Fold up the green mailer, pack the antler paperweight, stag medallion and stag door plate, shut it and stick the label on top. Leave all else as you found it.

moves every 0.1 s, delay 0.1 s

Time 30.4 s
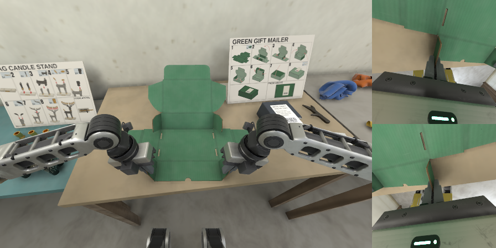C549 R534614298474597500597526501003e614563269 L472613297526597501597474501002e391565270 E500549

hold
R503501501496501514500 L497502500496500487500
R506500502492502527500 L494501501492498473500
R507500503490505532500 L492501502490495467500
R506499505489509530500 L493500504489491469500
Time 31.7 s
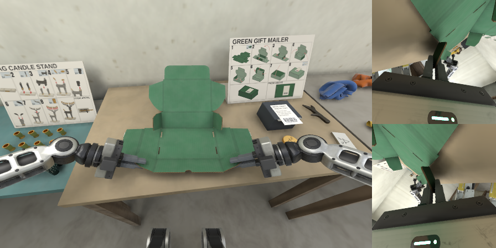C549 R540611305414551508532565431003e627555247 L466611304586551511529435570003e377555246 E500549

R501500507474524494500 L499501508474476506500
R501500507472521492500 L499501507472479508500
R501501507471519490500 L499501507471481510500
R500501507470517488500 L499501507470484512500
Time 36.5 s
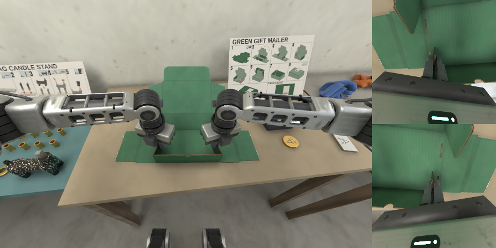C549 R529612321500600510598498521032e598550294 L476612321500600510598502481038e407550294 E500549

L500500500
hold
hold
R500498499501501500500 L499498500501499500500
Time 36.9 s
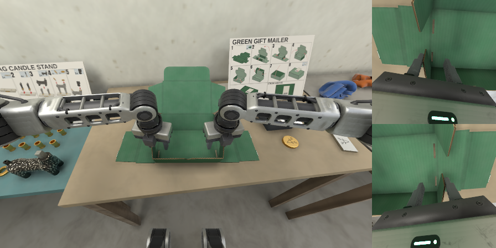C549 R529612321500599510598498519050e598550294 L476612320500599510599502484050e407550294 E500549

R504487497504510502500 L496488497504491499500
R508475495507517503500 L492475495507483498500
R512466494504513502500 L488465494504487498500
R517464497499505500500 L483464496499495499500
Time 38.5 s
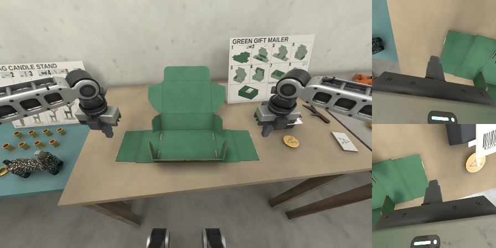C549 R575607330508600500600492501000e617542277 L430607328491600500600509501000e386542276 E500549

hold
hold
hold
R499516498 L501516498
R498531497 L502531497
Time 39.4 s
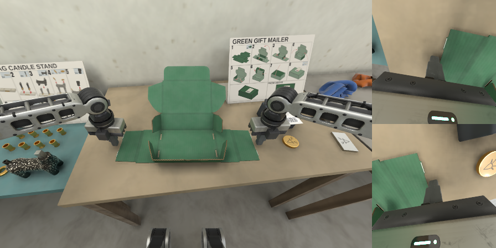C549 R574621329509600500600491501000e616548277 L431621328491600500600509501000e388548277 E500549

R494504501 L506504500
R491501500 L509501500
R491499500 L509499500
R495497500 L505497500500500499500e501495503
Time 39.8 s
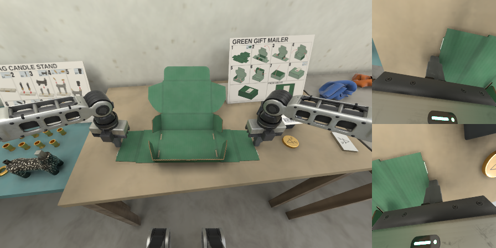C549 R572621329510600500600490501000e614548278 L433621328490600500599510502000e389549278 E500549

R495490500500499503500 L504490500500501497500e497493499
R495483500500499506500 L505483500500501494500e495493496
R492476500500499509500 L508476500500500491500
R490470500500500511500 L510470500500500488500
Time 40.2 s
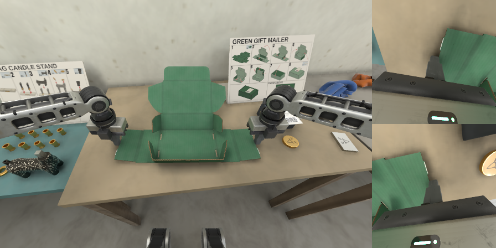C549 R571614330502600500600498501000e616546277 L434614328498600500600502502000e387546277 E500549

R485465500500500512500e508487493 L514465500500501488500
R481463499500500512500e505487497 L519463500500501489500
R475464500500500512500 L525464500500500489500
R471466500500500511500 L529466500500500489500
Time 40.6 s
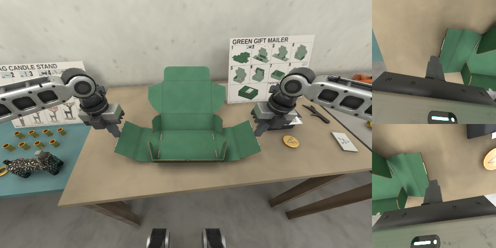C549 R563599329486599500599514501000e618541275 L442599328514599500599486502000e385542275 E500549

R466470500500500508500 L534471500500500492500
R464477499 L536476500
R465484499500500500500 L536483500500501500500e516495521
R472490500 L528490500e515496518
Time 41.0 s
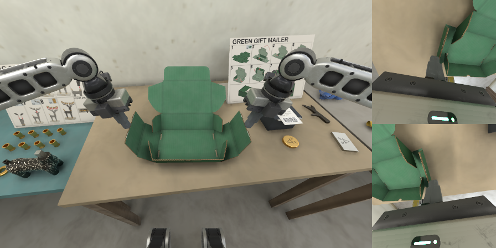C549 R550591329482598500598518501000e614540281 L455590328518598500598482501000e390540281 E500549

R500503500500500501500 L500504500500500499500e498499498
R529518500500500504500 L471518500500500496500
R542529500500500507500 L458529499500500493500
R540535500500500508500 L459535499500500492500
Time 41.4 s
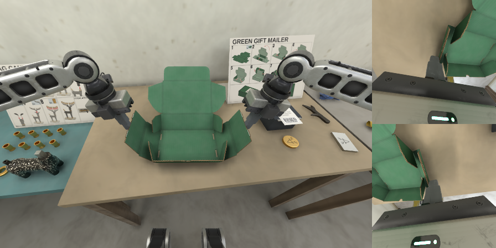C549 R558597329477597500597523501000e618542276 L447597328523597500597477501000e385541275 E500549

R534540500500500507500 L465540500500500493500
R529540501500500505500 L472540500500500494500
R525532500 L476532500
R521521500501500501500 L479518500500500500500
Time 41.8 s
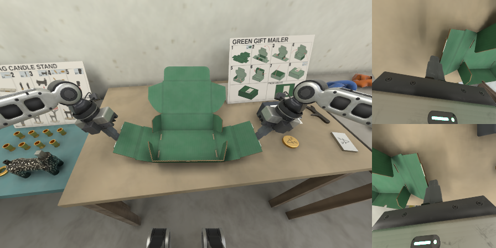C549 R572613329469595499595531501000e622546268 L433613327531595500595469501000e381545267 E500549

R513510501501500503500 L488490500500500505500
R505503501502501506510 L498465500501501508500
R501501501502502507507 L507455501501507509500
R501500501502502507500 L511460501501515509540
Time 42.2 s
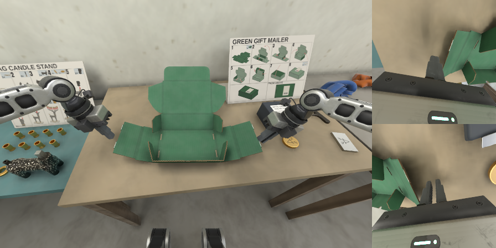C549 R574615330461592502592539501004e623546265 L433600328521598499598479494000e381542268 E500549

R500500502502501507504 L516472502501523506540e510491520
R500500502502501507505 L519484502500528503540
R501500501502502507500 L520491502500531501540
R501500501503502507504 L520493503500532501540
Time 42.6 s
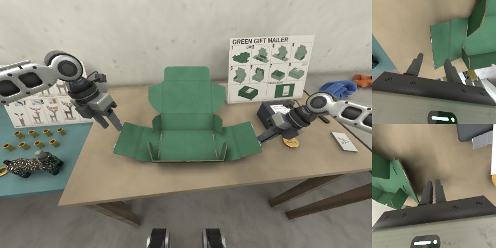C549 R574615330453588505588547500008e624547262 L440594328515599494590484460079e386540276 E500549

R501500501503501507500 L519493503501531501521
R501500502502501507503 L519493502501531500500
R501500502502502507500 L519493503500531500500
R501499501502502507500 L519493503500531501500
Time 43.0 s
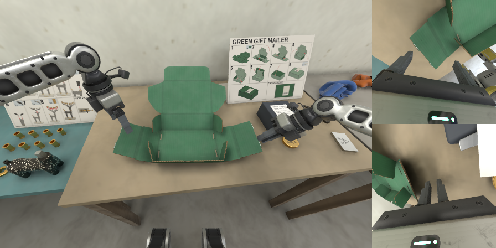C549 R575615331444583510583556500015e625547260 L448591330510599488562484423100e392540284 E500549

R501499501502501507500 L519494503501531501500e517495517
R501500501502501507505 L519494503501531500500e517495516
R500500501502501507500 L522495503501531500500e519494517
R501500501502501507505e501500498 L526498503500529501500e523498518
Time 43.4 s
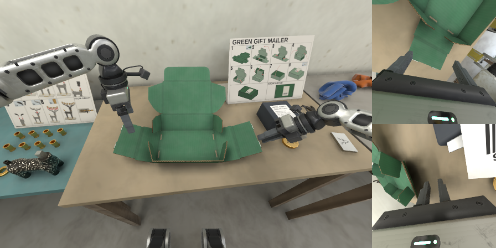C549 R575615331435575513576565501025e626548258 L458588331503599486516486402100e400538292 E500549

R501499502503502507500 L534505503500521501500
R501499502503502506500 L538513501500511500500
R501501500501501504500 L526511500500504500500
L510504500
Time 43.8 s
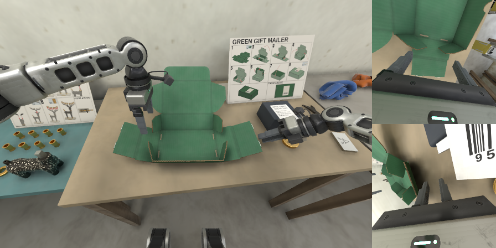C549 R575615332430570517571571501025e626548257 L470591332500599485501485401100e411540298 E500549

hold
hold
R491501501500500500487 L498511503500500500487
R483502501 L497521506
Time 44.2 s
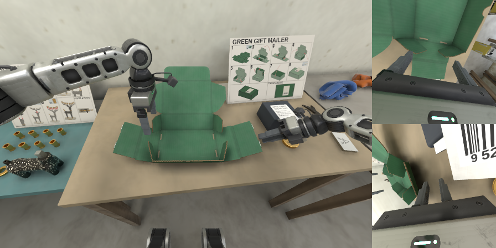C549 R573615332430570517571571501012e625548258 L470594333500599486501486401087e411541299 E500549

R480503501500499500500 L498521505
R482502501 L500514501
R489501501 L500508495502500500500
L500507490503500500500
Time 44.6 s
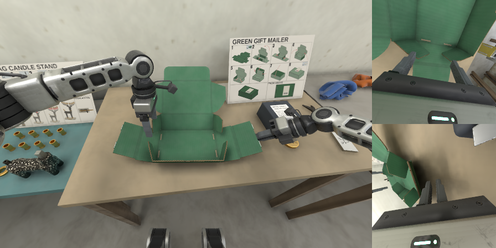C549 R567616333430570516571571501012e624550260 L470599333500599487501487401087e411544298 E500549

L500510488508499500500
R500499500 L502512488511500500500
R498492500 L504513491508500500500
R494484500500500500540 L507513496
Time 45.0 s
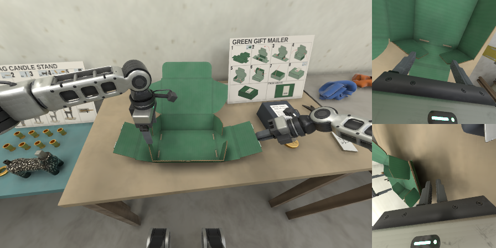C549 R566613333430570516571571501012e625550260 L471602329499600502502502400086e407545296 E500549

R483478501500500500540 L508514499
R471474501500500500540 L509518498498501499476
R463477501500500500512 L506521498
R458484501 L503523498497500500463
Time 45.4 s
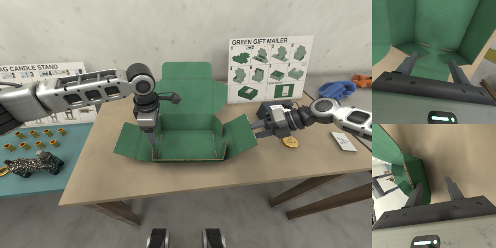C549 R555603333430569517570571502060e625547261 L474604329500600502502502400044e409546297 E500549

R455493500 L501519499
R455499500e490504520 L500514499498500499489
R460502500500500498500
R464501500501501496500
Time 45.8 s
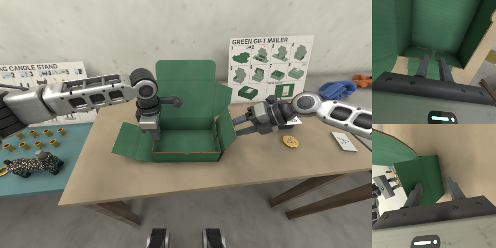C549 R538601332431570517572570502060e621548268 L474606329500600501502501400025e409547296 E500549

R470502501502502491500
R474505501503503485500
R478507502505503478500
R482509503506503473497
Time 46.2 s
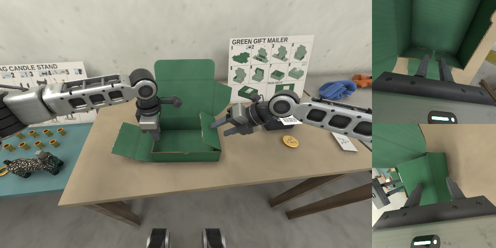C549 R528603332451584524587550502060e615548278 L474606329500600501502501400026e409547297 E500549

R490512506508504469500 L498509499
R498514509511504468500
R503516512513503469500e465501531
R506518513514502472496e466503525 Le500499501
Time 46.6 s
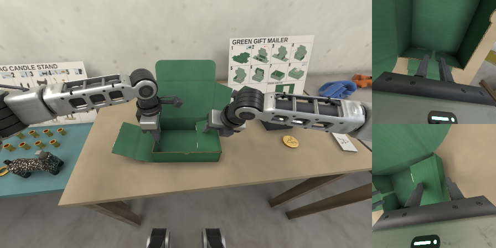C549 R526608335487591538599513502057e601548292 L474606329501600501502501400026e410547297 E500549

R510519513513501477500e475506516
R513519511511500482492
R513516507507500488500
R511512503503500492464
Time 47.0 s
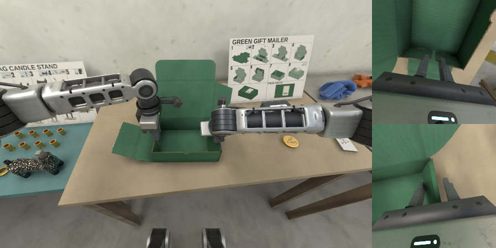C549 R530614339510584553599487502046e593551297 L474606329501600501502501400026e409546297 E500549

R509509501
R509508501
hold
hold
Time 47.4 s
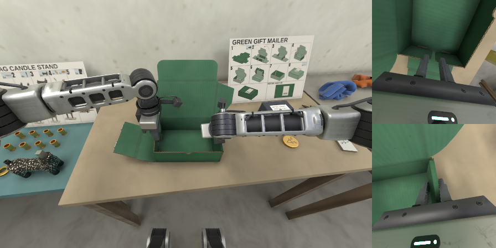C549 R531614339510583555599487503019e594551296 L474606329500600501502501400026e409546297 E500549

hold
R502510500498501497500
R501512500498501503500
R500516500498501509500
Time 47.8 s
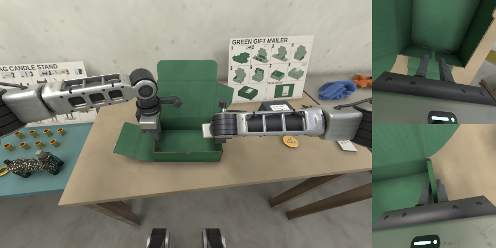C549 R531615339506584555600491502013e596551295 L474606329500600501502501400026e409546297 E500549

R500520500498501509500
R501522500498500506500
R502519500498500503500
R503519500
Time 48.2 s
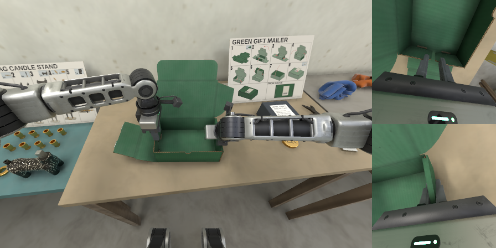C549 R531618340499584554600501502010e599553292 L474606329500600501502501400026e410546297 E500549

R503520500
hold
hold
hold
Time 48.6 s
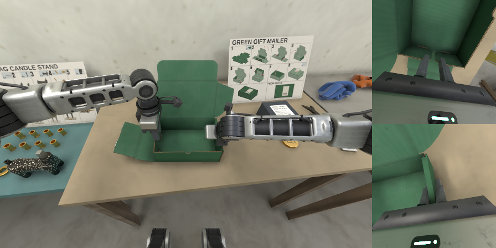C549 R531619339499586552600500502010e599553292 L474606330500600502502501400026e410546297 E500549

R502511502 L495487499498500500505
R502504502e500499500 L490469500498498500484
R501503502 L480466502499488497500
R501503503 L471477501498477494500
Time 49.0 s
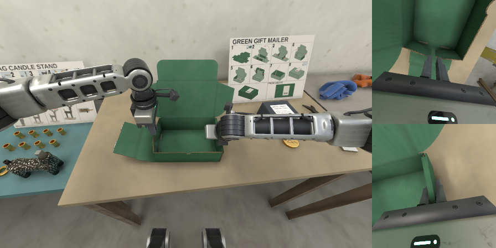C549 R531618339499586551600500502010e599552292 L468595329503600500513499401009e405542295 E500549

L465489501497471493500
R501503501502500500500 L465497502496469492500
L465500502496468492500
L465500502497468492500
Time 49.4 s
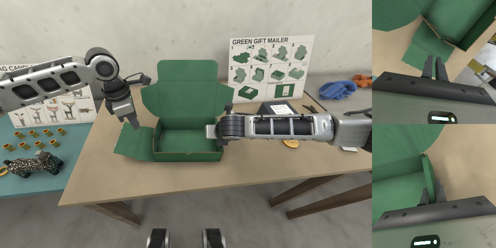C549 R531618339499585552600500502010e599552292 L455593329514599499551492414009e392542283 E500549

L465500502497469492500
L465500503497469492500
L465501503496469492500
L466504502496469491500
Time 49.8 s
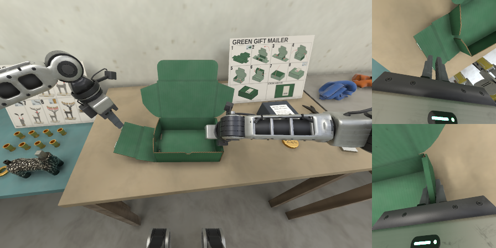C549 R531619339499585552600500502010e599553292 L440593330525597503582480447009e382541271 E500549

L470511502496471488500
L474520502496473485500
L482533502496477481500
L491542501496481477500
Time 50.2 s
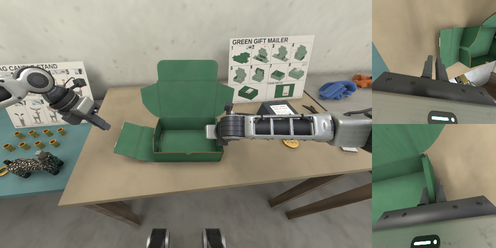C549 R531619339499585552600500502010e599553292 L429601331543589511589458484009e377542259 E500549

L501543500497485476500e499512491
L511537501498488478500
L524522501499492484500
L532507500499497490500
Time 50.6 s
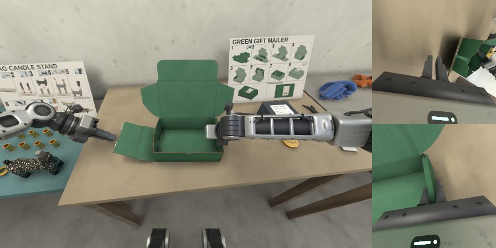C549 R532618339499585552600500501010e599552292 L435616331567572518573431501009e378548257 E500549

L525492500500500495500
L514483500500500498540
L517476501500500500540
L529474501500500500533
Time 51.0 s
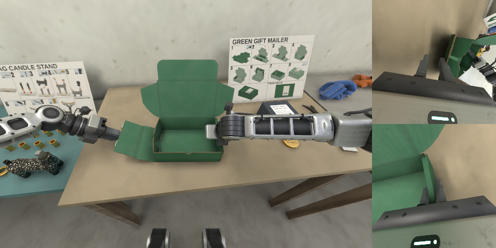C549 R532618339499585552600500501010e599552292 L443608331569570518571429501051e378548258 E500549

L537477500
L543484499
L543490501
L541495501e510503520
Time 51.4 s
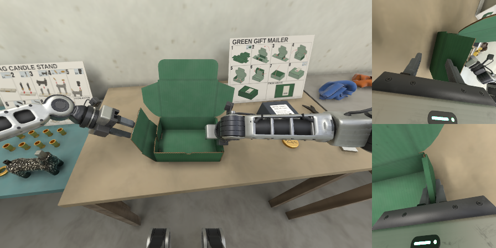C549 R532618339500585552600500501010e599552292 L460602331570569518570429501059e380548263 E500549

L538498500501500501500
L534499500502499504500
L529502500502498510500
L525504501503497516500
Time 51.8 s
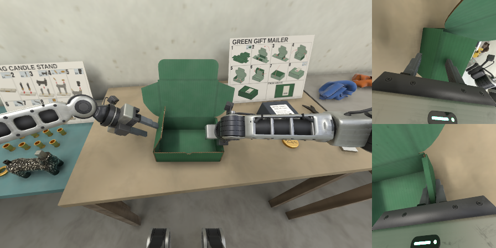C549 R532618339499585552600500502010e600552292 L472602331564574521575434501059e385549272 E500549

L522506502504497522500
L517509503506497526497
L508512506508496530500
L501514509510496532500
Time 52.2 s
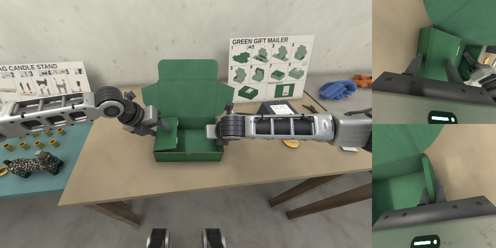C549 R532618339499585552600500501010e599552292 L479605332533589530594465501056e396548286 E500549

L496516512513497531500
L493518513514498528496e535502524
L489519512513499523500e528504516
L487518511512500518493e519506509
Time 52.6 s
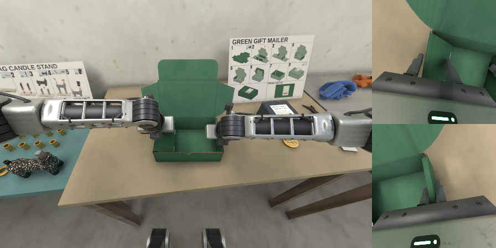C549 R532618339499585552600500501010e599552292 L477612337495588548600505501052e410549296 E500549

L487515506507500512500
L489510502502500507464
L493506501500500504500
hold
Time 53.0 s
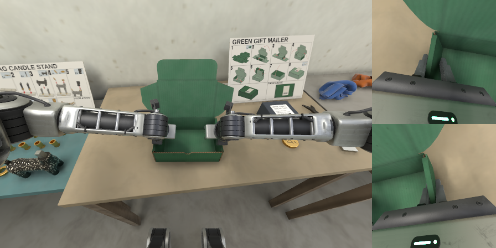C549 R531618339499585553600500502010e599553292 L474615338488583554599515500022e412550297 E500549

hold
hold
hold
L499507500499499502500
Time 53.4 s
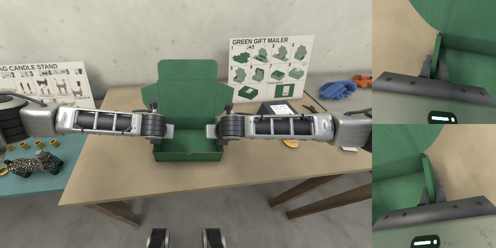C549 R531618339499585553600500501010e599552292 L473615338487583554599515501015e412550297 E500549

L500509500499499496500
L502513500499499490500
L502517500499500490500
L500519500499500493495
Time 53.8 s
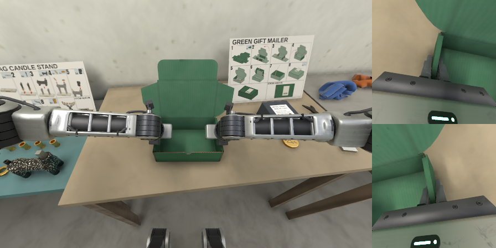C549 R532618339499585553600500501010e599552292 L474617339497584554600503501011e407552294 E500549

L499517500
L498519500
L498520500
L498520500
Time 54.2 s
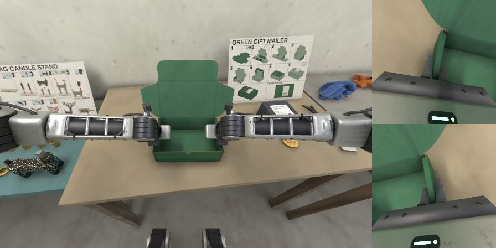C549 R531618340499585553600500501010e599553293 L474618339499584554600500502010e407553293 E500549

hold
L498519500
hold
hold
R500501500 L498508500
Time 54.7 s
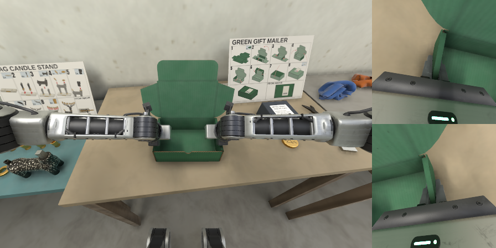C549 R531618340499585553600500501010e599553293 L474618339499585553600500502009e407553293 E500549

R500498500500500500531 L498498500500500500531e497495500
R500497500 L498496501
R500497501501500500500
L501499500
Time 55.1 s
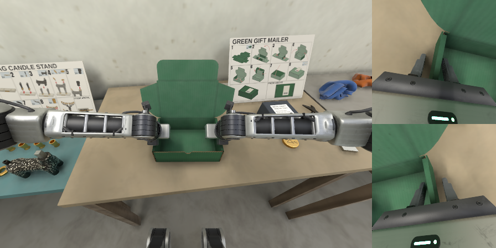C549 R532617339499585553600500501041e599552292 L473617338498585552600501502040e406551293 E500549

R500500500
hold
hold
hold
R500490500 L500490500
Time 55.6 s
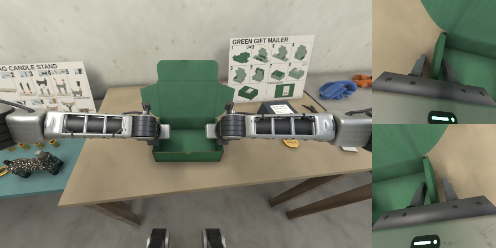C549 R531617339499585553600500501041e599552292 L473617338499585553600500502040e406552293 E500549

R500478500 L500478500
R500466500 L500466500
R504462500500502500500e506480502 L497461499
R522467497499513501500e512482496 L482465492495500502500e485476495
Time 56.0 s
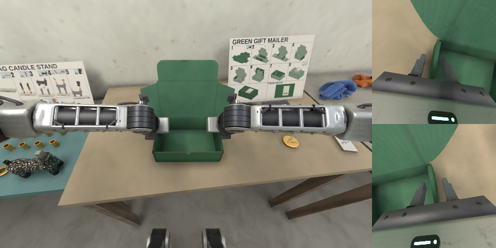C549 R532604339500585553600500500041e601546292 L473604338499585553600500502040e404546293 E500549

R542478494498525502500e519488487 L465473483490499505500e476475487
R557488493498529503500e526492478 L453477478488499504500e468477475
R564493494498529502540 L448480475488499502500
R566496494498527502540 L448481475489500500500
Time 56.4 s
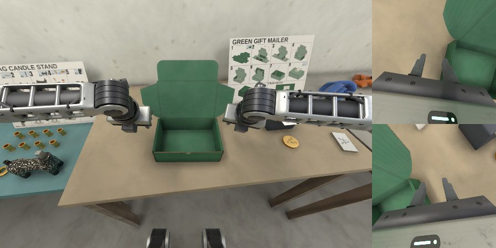C549 R554597336516586547593503463058e612542284 L455594329495592539600505502040e391536283 E500549

R566498495498526502540 L451483477490500498500
R566500496498525502530 L460486480491501497500
R565501496498524502500e520489470 L470490484493501496500
R565502496498523502500 L484494492496500497500
